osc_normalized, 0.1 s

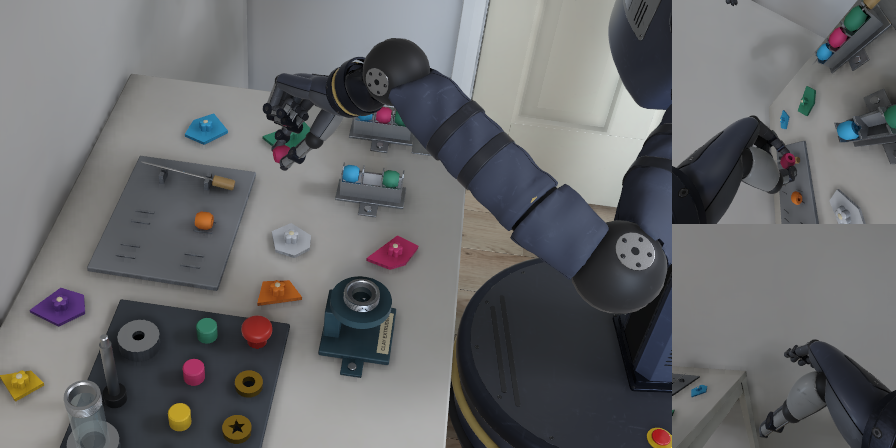R 543 -224 168, 47 64 -61, 88 -26 40, 96, tips 15 -12 123, 21 106 124, 4 106 125, -13 107 122, -28 104 102. L 599 239 79, 51 20 -84, -35 94 1, 8, tips 16 -29 124, 16 -59 126, 7 -45 63, -10 -42 56, -22 -42 51. Camera 559 1165 866, -2 -71 -70, -100 -1 5

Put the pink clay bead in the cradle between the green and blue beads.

[0.000, 0.000, 0.000, 0.000, 0.000, 0.000, -1.00, 0.000, 0.000, 0.000, 0.000, 0.000, 0.000, 0.000, 0.000, 0.000, 0.000, 0.000, 0.000, 0.000, 0.000, 0.000, -0.095, -0.013, 0.003, 0.002, 0.000, -0.115, 1.00, 0.000, 0.000, 0.000, 0.000, 0.000, 0.000, 0.000, 0.000, 0.000, 0.000, 0.000, 0.000, 0.000, 0.000, 0.000]
